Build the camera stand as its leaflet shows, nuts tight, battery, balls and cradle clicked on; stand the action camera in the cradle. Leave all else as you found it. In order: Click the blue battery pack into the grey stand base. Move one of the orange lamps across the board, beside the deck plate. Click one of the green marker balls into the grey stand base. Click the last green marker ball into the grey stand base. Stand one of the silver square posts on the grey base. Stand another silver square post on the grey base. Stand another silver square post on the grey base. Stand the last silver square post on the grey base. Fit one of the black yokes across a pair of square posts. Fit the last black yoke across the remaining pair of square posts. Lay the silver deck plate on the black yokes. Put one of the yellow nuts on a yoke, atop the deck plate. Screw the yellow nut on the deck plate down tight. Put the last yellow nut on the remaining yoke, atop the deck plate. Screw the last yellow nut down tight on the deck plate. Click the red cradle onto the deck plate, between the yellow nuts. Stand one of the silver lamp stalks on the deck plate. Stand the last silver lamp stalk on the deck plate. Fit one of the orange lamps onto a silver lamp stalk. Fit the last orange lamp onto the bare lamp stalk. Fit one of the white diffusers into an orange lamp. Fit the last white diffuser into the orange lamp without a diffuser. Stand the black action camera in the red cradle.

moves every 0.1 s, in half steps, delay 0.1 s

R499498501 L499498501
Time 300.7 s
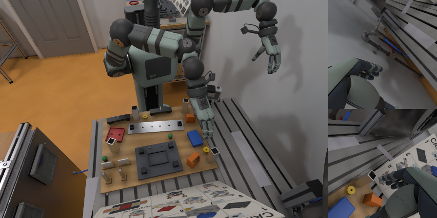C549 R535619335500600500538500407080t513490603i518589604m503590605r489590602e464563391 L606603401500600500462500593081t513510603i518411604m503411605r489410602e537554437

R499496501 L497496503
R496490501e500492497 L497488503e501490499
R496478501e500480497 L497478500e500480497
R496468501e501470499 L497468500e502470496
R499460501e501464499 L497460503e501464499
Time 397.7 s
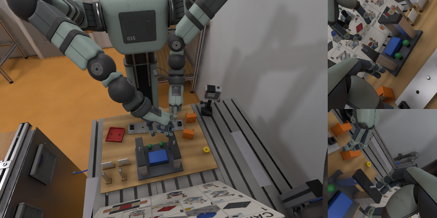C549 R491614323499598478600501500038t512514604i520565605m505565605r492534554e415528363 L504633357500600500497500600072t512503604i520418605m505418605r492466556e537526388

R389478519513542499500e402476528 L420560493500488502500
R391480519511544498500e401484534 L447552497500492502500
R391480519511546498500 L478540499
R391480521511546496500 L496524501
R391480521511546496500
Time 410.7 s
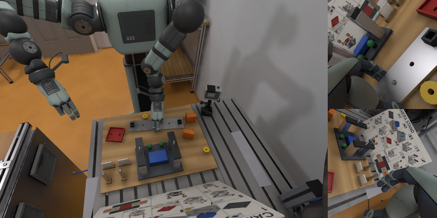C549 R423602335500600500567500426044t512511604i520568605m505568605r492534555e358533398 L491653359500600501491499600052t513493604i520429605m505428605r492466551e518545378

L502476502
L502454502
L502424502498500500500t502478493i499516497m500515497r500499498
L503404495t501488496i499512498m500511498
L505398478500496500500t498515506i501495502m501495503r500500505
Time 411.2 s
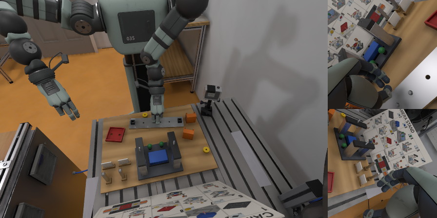C549 R423602335500600500567500426044t512511604i520568605m505568605r492534555e358533398 L491638358500600500491500600000t515459597i519451602m505449601r492466548e521531384

L505432478500496500500t498515507i501494503m501494504r500501508
Lt498510506i501497502m500498503
Lt499500502
L500500502t500496500i500505500m500505500
Lt500494500i500505500m500505500
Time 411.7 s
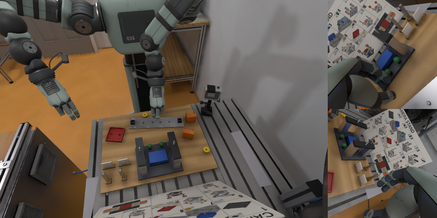C549 R423602335500600500567500426044t512511604i520568605m505568605r492534555e358533398 L492629355500600501489499599011t513471605i520447605m505447605r492467556e524525387

Lt500495500m500505500
Lt500496500i500505500m500505500
Lt500495500i500505500m500505500
L503506505t500506500i500498500m500498500
L501522515500502500500t500510500i500493500m500493500
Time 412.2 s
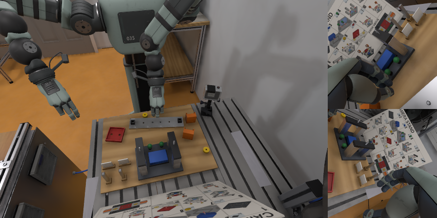C549 R423602335500600500567500426044t512511604i520568605m505568605r492534555e358533398 L492630355500600501489499599003t513467605i520453605m505452605r492467556e524525387

L500540527500504500500t500514500i500489500m500489500
L499560534500506500500t500513500i500488500m500489500
L499566533500506500500t500512500i500488500m500489500
L500552520t500512500i500488500m500489500
L502532511498502502500t500512500i500488500m500488500
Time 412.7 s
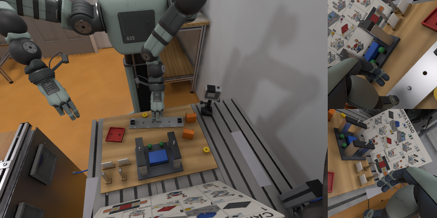C549 R423602335500600500567500426044t512511604i520568605m505568605r492534555e358533398 L491644362500600501493499600035t513484605i520436605m505436605r492467556e518536382

L503514507t500512500i500489500m500488500
Lt500512500i500489500m500488500
Lt500511500i500489500m500489500
hold
hold
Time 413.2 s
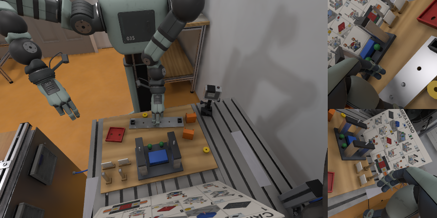C549 R423602335500600500567500426044t512511604i520568605m505568605r492534555e358533398 L492646362500600500494500600070t512501605i520419606m505419605r492467556e517538381

hold
hold
hold
L500502502
L500506500
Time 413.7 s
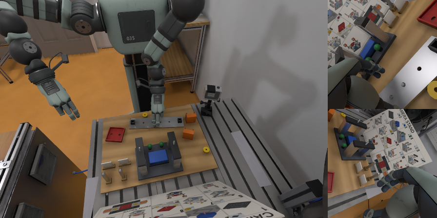C549 R423602335500600500567500426044t512511604i520568605m505568605r492534555e358533398 L491646362499600500494500600072t512503605i520418606m505418605r492467556e517538381

L502508500
L502510502
L502510502502500500500
L502508502
L502508502
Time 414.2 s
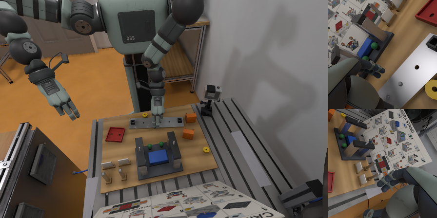C549 R423602335500600500567500426044t512511604i520568605m505568605r492534555e358533398 L492649362500600501494499600072t512503605i520418606m505418605r492467556e517540380

L500510502500502500500
L500510502
L502510502
L502510502
L502510502
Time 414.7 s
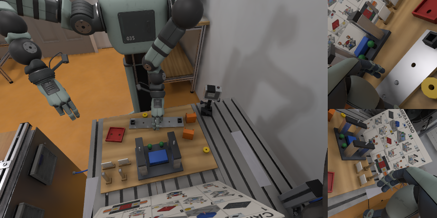C549 R423602335500600500567500426044t512511604i520568605m505568605r492534555e358533398 L491652362500600501495499600072t512503605i520418606m505418605r492467556e517543379

L502510502
L500508502
L500508502
L502498502
hold
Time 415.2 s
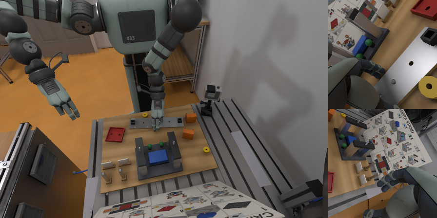C549 R423602335500600500567500426044t512511604i520568605m505568605r492534555e358533398 L491653362500600500495500600072t512503605i520418606m505418605r492467556e516544379

hold
hold
hold
hold
Li500501500m500502500
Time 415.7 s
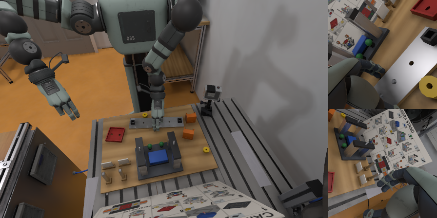C549 R423602335500600500567500426044t512511604i520568605m505568605r492534555e358533398 L491653362500600501495499600072t512503605i520418606m505418605r492467556e517544379

Lt500497500i500504500m500505500
hold
Lt500497500i500504500m500505500
Lt500497500i500504500m500505500
Li500504500m500505500
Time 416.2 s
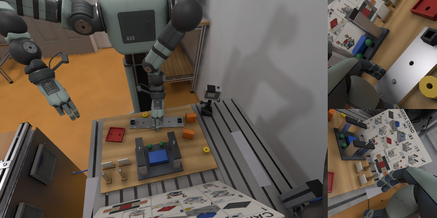C549 R423602335500600500567500426044t512511604i520568605m505568605r492534555e358533398 L491653362500600501495499600062t513499605i520424606m505424605r492467556e517544379

Lt500497500i500504500m500505500
Li500504500m501500500
Lt500498500i500504500m500499500
Lt500498500i500499500m500499500
Lt500497500
